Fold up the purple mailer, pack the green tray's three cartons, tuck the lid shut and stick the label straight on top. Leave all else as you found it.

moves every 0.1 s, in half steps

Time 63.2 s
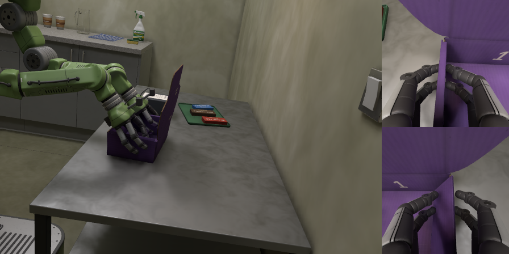C520 R478617501565576493491499400031t518480647i518527647m482521647r482472647e365573482 L485622558569572494491501400005t519506644i518485644m482485644r482507641e367576578

R503506492499500492500t500505500m500495500
R501508492499500492500t500505500m500494500
R501510492499500492500t500505500m500494500r500501500
R501508494499500494500t500501500m500494500
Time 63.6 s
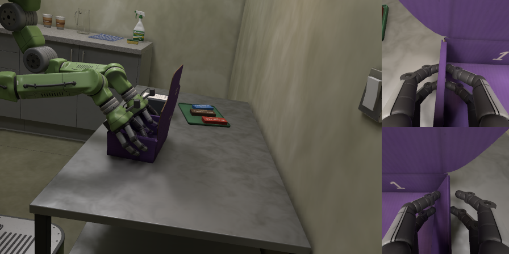C520 R479618500569572493491499400027t518484647i518527647m482515647r482471647e362574481 L485622558569572494491501400005t519506644i518485644m482485644r482507641e367576578

R501510492499500496500m500494500
R501512492t500506497i500492498m500494497r500508498
R501514492t500513495i500484495m500488494r500516495
R501510494500502500500t500518493i500479493m500484492r500522493
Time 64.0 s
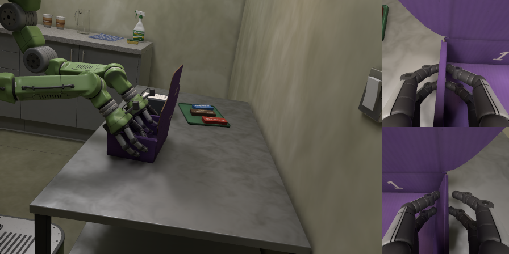C520 R479619499571571493491499400017t519485646i518517644m482511645r482476646e362574481 L485622558569572494491501400005t519507644i518486644m482485644r482507641e367576578

Rr500518495
R499506496i500492498m500485493r500514496
Rt500513495i500495499r500511497
R499506496
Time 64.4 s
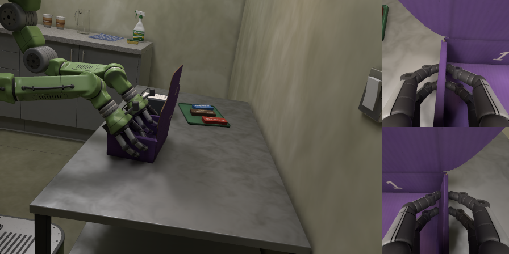C520 R479619499571570493491499400010t518486646i518512643m482510645r482480645e361575481 L485622558569572494491501400005t519507644i518486644m482485644r482507641e367576578

R499514496
R499522496
R499530496
R499536496i500495498r500508498 Lt500492496i499509497m499509497r499499500
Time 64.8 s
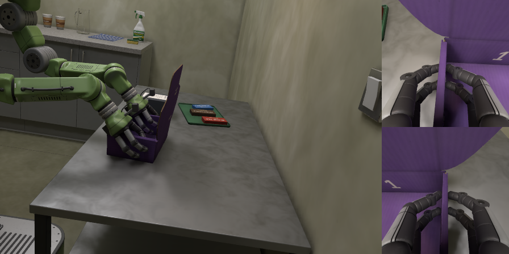C520 R479621499571570493491499400006t519489645i518511643m482509644r482486644e361575481 L485622558569572494491501400005t519507644i518486644m482485644r482507641e367576578

R498540498m500485494r500509496
R498544498
R496548498 Li499510496m499510496r499499499
R496552498
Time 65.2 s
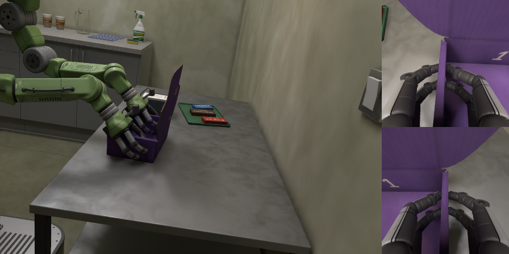C520 R479622499570571493491499400005t519491645i518511642m482510644r482489642e362575481 L485622558570572494491501400005t519506644i518485644m482485644r482507641e367576578

R497552496
R497552496
Li499511496m499510496r499500500
hold
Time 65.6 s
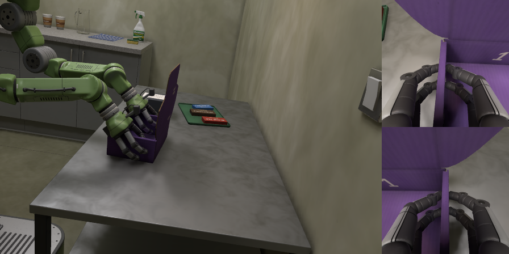C520 R479622499569572493491499400005t519491645i518512642m482510645r482489642e363575481 L485622558570572494491501400005t519506644i518485644m482485644r482507641e367576578

R499550496
hold
Rt499508496i500496498m500485493r500502499 Lt500493496i499510496m499509496r499500500
Rt499507497i500497499m500486494r500501500e486518496 Lt500494497i499508497m499508497r500501501
Rm500487495 Li499508497m499507497r500502501
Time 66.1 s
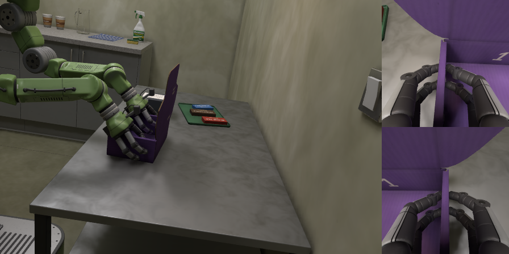C520 R479622499569572494491499400005t519491644i518512642m482510645r482489642e363575482 L485622558570572494491501400005t519506644i518485645m482485644r482508642e367576578

Rt500506497i500498499m500488495r500500501 Lt500495497i499507497m499507497
Li499507497m499506497
R499544496t500503499i500499500m500494498 Lt500497499i499503499m499503499
R496536498t499500500i500499500m500499500r500500499 L502508500t500499500i500501500m500501500r500499500
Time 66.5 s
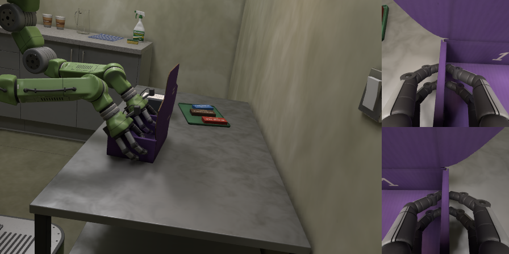C520 R479623499568573494491500400006t519491645i518513643m482511645r482488643e364576482 L485622558570572494491501400006t519507644i518485645m482484644r482509642e367576578

R496528498499504492500t500499500i500501500m500501500r500499499 L502506502499504496500t500501500i500499500m500499500r500501500
R496520500499506492500t500498500i500501500r500498500 L501504504499506496500t500502500i500499500m500499500
R494512501t500498500i500502500m500501499r500497500 L503504504t500502500i500498500m500498500r500503500
R494504503497504490500t500498500i500503500m500502499r500497500 L503504506t500503500i500497500m500497500r500503500
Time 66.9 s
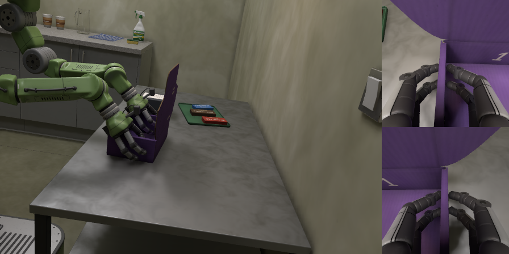C520 R478623499567574493489500401010t519488645i518514643m482513645r482486642e363575482 L485622558570571493489501401010t519509644i518483645m482483644r482511642e367576578

R494492503497504490500t500488501i500511502m500512501r500489502 L501496506496504498500t500513501i500490501m500490501r500512502
R496478501t500484501i500516503m500516501r500484503 L499480506t500520502i500484501m500484502r500519504
R492452501498502500500t500486501i500514503r500485503 L491452505500504504500t500523502i500480501m500479502r500524504
R480418501500502514500t500492501i500508502m500508501r500492502 L477420503502502516500t500522501i500479501m500478501r500524503
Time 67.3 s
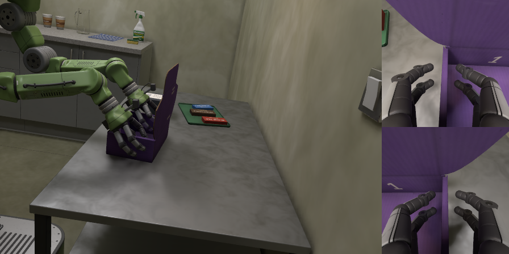C520 R477616500567574491488499401040t519473646i518529646m482527646r482472645e362575481 L485615559568573491487500401049t519531646i518466646m482465647r482531646e366575579

R466398500505502527500i500502501m500504501 L469396506501496528500t500517500i500484500m500484500r500518501
R460390495506506533500e518478504 L464390512498490534500i500492500m500492500r500510500e539448493
R455406474514522530500r500500501 L470408531488470533500i500498500m500498500
R451438441523546525500 L481446554472442527500m500501500
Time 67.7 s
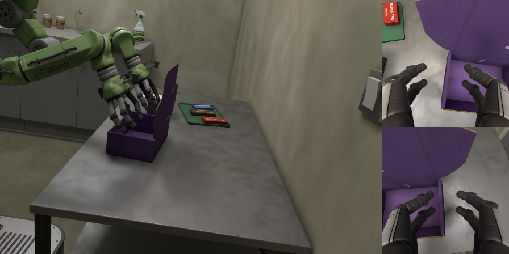C520 R468596496550586492477504403043t519471647i518530646m482530647r482470646e367569482 L478596564551586495503492400073t519544646i518455646m482454647r482544647e372567578

R446470413528564520500 L491478571461420519500
R444484398529574514500 L498492578460412515500
R445490392529578512500 L501498577460410511500m500501500
R445494390529578512500 L503502575460408511500
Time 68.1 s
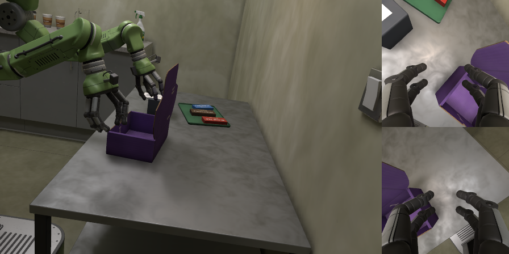C520 R457593474536592488431518430043t519471647i518530646m482530647r482470647e364566481 L478595580544590499562469428073t519544646i518455647m482455647r482544647e377565579

R445494390529578512500 L509502570460408511500
R447494391529578512500e519514490 L520502563461406509500e525496507
R447494391529578512500 L530502552463406507500
R447494391529578512500 L539502539465406508500
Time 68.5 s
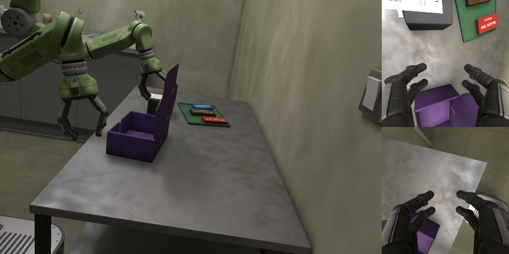C520 R445592452523597492404522482043t519471647i518530646m482530647r482470647e366567479 L483596592538592501592462494073t519544646i518455647m482455647r482544647e385564582

R453492407525566511500 L553498527469404506500
R466496435517546508500e510474485 L562502518471404504500
R482498466509524505500 L569500509471404502500
R492500487502510502500 L574500503471404502500
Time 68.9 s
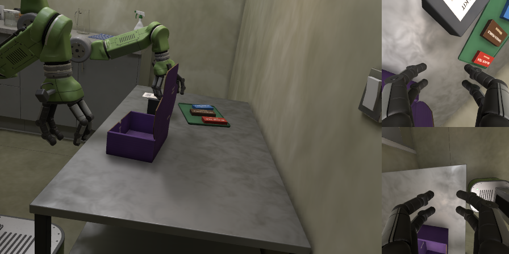C520 R439591440517599498402517512043t519471647i518530646m482530647r482470647e368563476 L496596596532595505573472562073t519544646i518455647m482455647r482544647e401561584

R496498498 L579502500473404503500
L581500500473404503500
L579500500473404503500
L579500500473404503500
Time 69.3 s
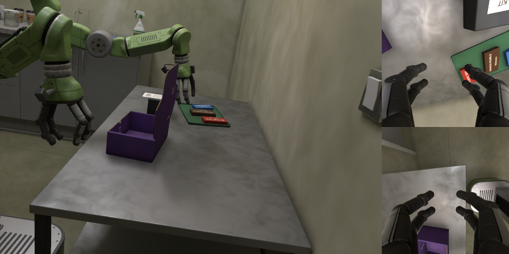C520 R439591440517599497402517512043t519471647i518530646m482530647r482470647e368563476 L513597596524597506515490598073t519544646i518455647m482455647r482544647e420553585

L566500500478418501500
L542498499484444500500
L520498499490470499500
L506498501
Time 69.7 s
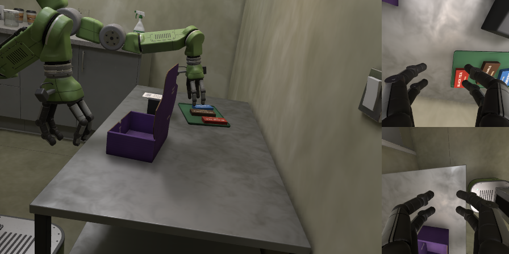C520 R439591440517599497402517512043t519471647i518530646m482530647r482470647e368563476 L522597596521598505479500598073t519544646i518455647m482455647r482544647e432545586

hold
hold
L498500500500500500500
hold
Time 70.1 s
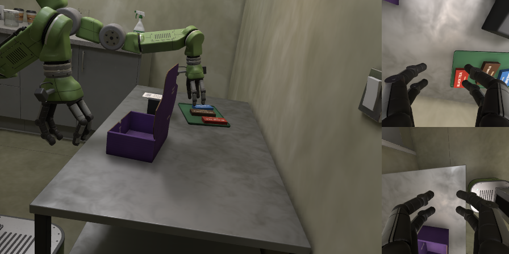C520 R439591440517599497402517512043t519471647i518530646m482530647r482470647e368563476 L522597596521598505479500598073t519544646i518455647m482455647r482544647e432545586

hold
hold
hold
R494498499
L496498500
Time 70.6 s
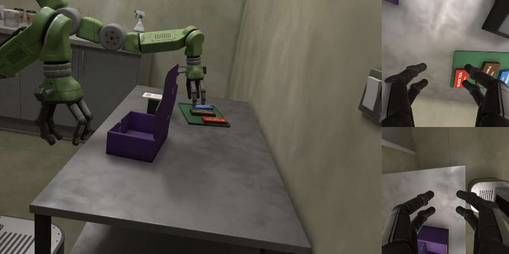C520 R439591440517599497402517512043t519471647i518530646m482530647r482470647e368563476 L522597596521598505479500598073t519544646i518455647m482455647r482544647e432545586

hold
hold
hold
B503503500
B510512500
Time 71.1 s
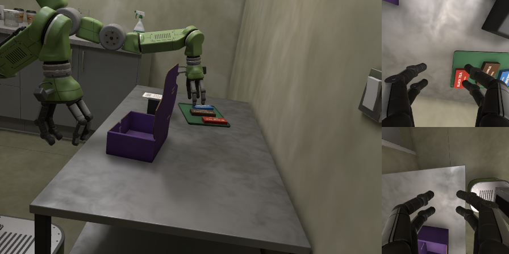C520 R439591440517598497402517512043t519471647i518530646m482530647r482470647e368563476 L522597596521598505479500598073t519544646i518455647m482455647r482544647e432545586

B520524500
B529535500
B535541501
B535541501
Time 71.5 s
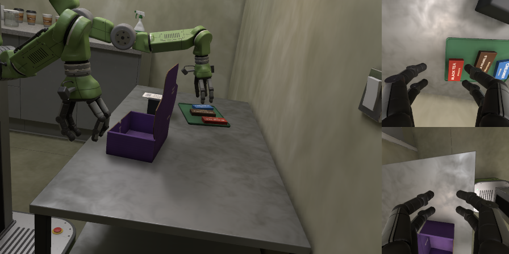C520 R450591453517598497402517512043t519471647i518530646m482530647r482470647e379563488 L533597608521598505479500598073t519544646i518455647m482455647r482544647e444545599

B531536501
B522526500
B511513500
L485486488
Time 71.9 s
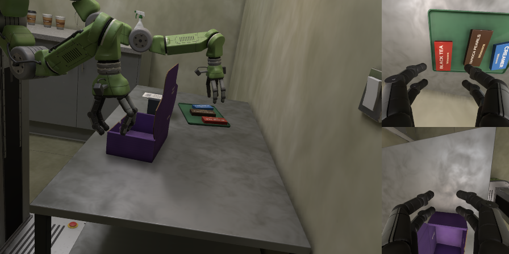C520 R462591465516599496402517512043t519471647i518530646m482530647r482470647e390563500 L545598622521598504479501598073t519544646i518455647m482455647r482544647e453545610

hold
hold
hold
R507500509
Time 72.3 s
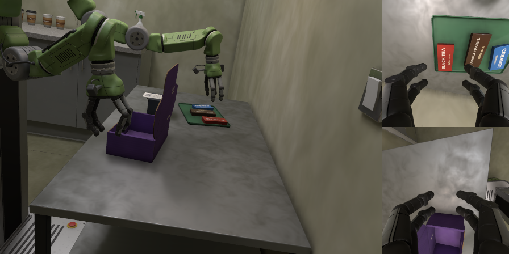C520 R460591463517598497402517512043t519471647i518530646m482530647r482470647e389563499 L542596619522598505479500598073t519544646i518455647m482455647r482544647e453545609

hold
hold
hold
hold
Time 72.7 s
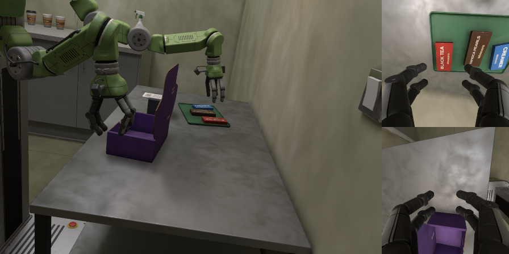C520 R461591464517599497402517512043t519471647i518530646m482530647r482470647e389563500 L544597620521598504479500598073t519544646i518455647m482455647r482544647e453545610

L496496498
L500506500
L506530499500500502500
L508550497500500504500
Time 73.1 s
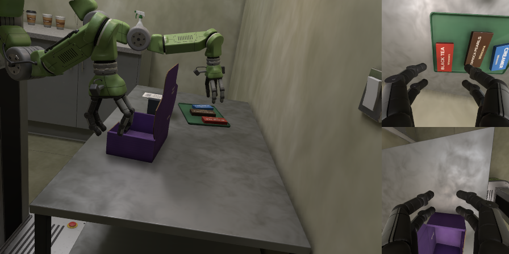C520 R461591464517599497402517512043t519471647i518530646m482530647r482470647e389563499 L544599620521598505479500598073t519544646i518455647m482455647r482544647e454545609

L508548497500500504500
L504534497
L500516498
L498506498500500500500
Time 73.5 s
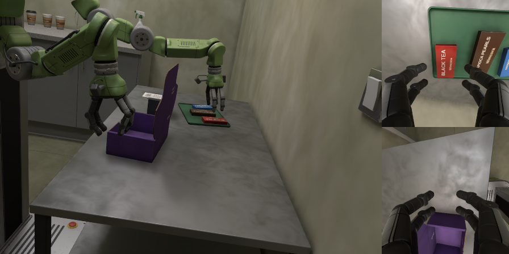C520 R461591464517599497402517512043t519471647i518530646m482530647r482470647e389563500 L545608619519598504479500598073t519544646i518455647m482455647r482544647e456544609

hold
hold
hold
L500512502t500499500r500499500
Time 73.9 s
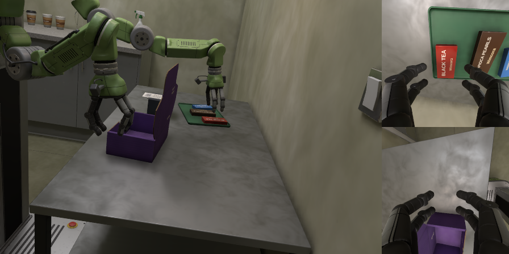C520 R461591464517599497402517512043t519471647i518530646m482530647r482470647e389563499 L546608619518598504479500598073t519544646i518455647m482455647r482544647e457544609

L500528504t500495500i500506500m500506500r500494500
L500544504500502500500t500498500i500502500m500502500r500498500
L502550502t500496500i500505500m500505500r500495500
L500544502t500501500i500499500m500499500r500501500
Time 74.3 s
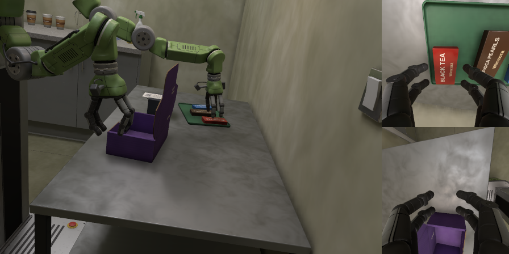C520 R461591464517599497402517512043t519471647i518530646m482530647r482470647e389563499 L546616620518598504480500598067t519541646i518458647m482458647r482541647e459544610

L498528502i500499500m500499500
L496516500i500499500m500499500
L496512500
L495510505
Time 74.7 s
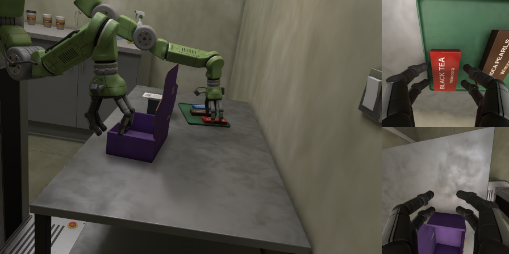C520 R461591464517599497402517512043t519471647i518530646m482530647r482470647e389563500 L546622620518598504480500598068t519542646i518458647m482458647r482542647e460543610

L495506509
L495508511
L495510509
L495510507500500500500
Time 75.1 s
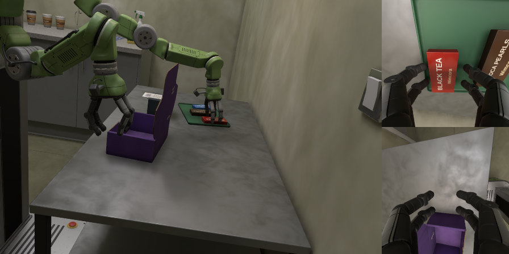C520 R461591464517598497402517512043t519471647i518530646m482530647r482470647e389563499 L546622621519598503480501598072t519542646i518454646m482458647r482542647e460542611

Li500505501
Li500506501
Li500508501
Lt500497501i500505501m500503500r500497500
Lt500492500i500510500m500508500r500492500
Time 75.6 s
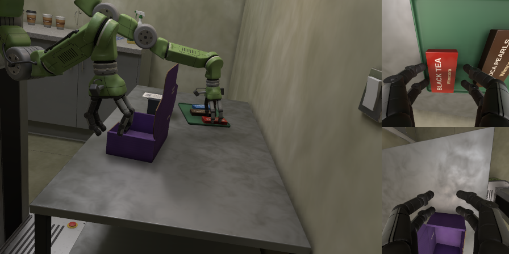C520 R461591464517599497402517512043t519471647i518530646m482530647r482470647e389563499 L546622622519598502480502598072t519542646i518454646m482458647r482541647e460542612

Lt500488500i500513500m500512500r500488500
Lt500490500m500511500r500489500
Lt500495500i500511500m500499500r500495500
L496498500t500499499i500502500m500504499
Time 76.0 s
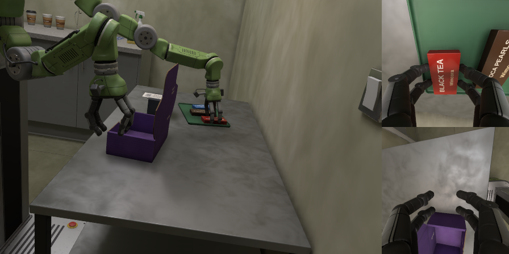C520 R461591464517599497402517512043t519471647i518530646m482530647r482470647e389563499 L546623622518598503480501598053t519532647i518463646m482465647r482534647e460543611

Lt500495499i500507499m500511498r500491498
Lt500491498i500514498m500517497r500485497
L496494500t500489498i500515497m500518496r500483496
L496476500
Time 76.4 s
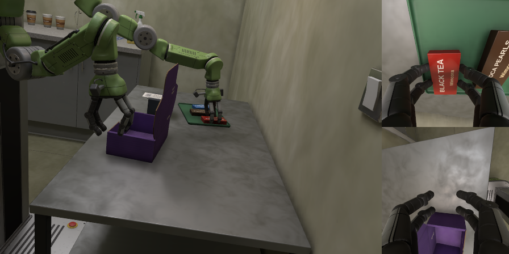C520 R461591464517599497402517512043t519471647i518530646m482530647r482470647e389563500 L546623622518598504480500598051t519531646i518465646m482466646r482533647e460543611

L496450500
L492414497m500516497
L481390494500502500500i500513498
L444406481500504500500
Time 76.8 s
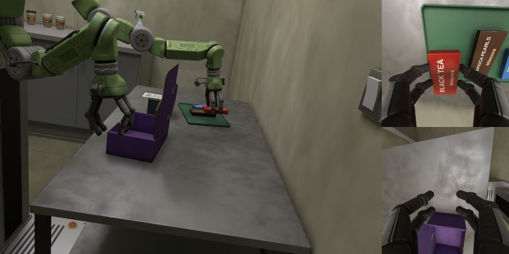C520 R461591464517599497402517512043t519471647i518530646m482530647r482470647e389563500 L545608621519598504480500598050t519531646i518465646m482467646r482533647e455546611

L405440466500506502500
L382472457500508502500
L377486454500508502500
L375498452500510502500
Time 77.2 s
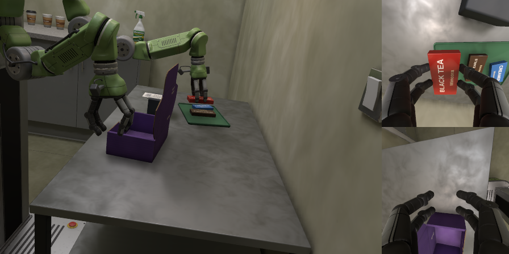C520 R461591464517599497402517512043t519471647i518530646m482530647r482470647e389563499 L523599613520598503485500599050t519531646i518465646m482466646r482533647e436559606

L375498452500510502500
L375498452500510504500
L375498452500508504500
L380498445500508504500
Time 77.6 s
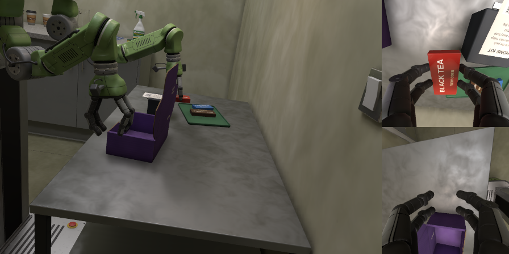C520 R461591464517599497402517512043t519471647i518530646m482530647r482470647e390563499 L497599603520598501492500600050t519531646i518465646m482466646r482533647e413566603

L387498436500510502500
L410500414500510502500
L435500393500510504500
L461500376500510504500
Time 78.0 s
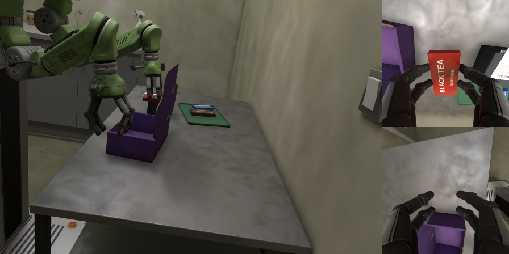C520 R461591464517599497402517512043t519471647i518530646m482530647r482470647e390563499 L478598586519598500499500600050t519531646i518465646m482466646r482533647e397569600

L476502370500510502500
L484502367500510500500
L486500367498510500500
L484500367498510502500
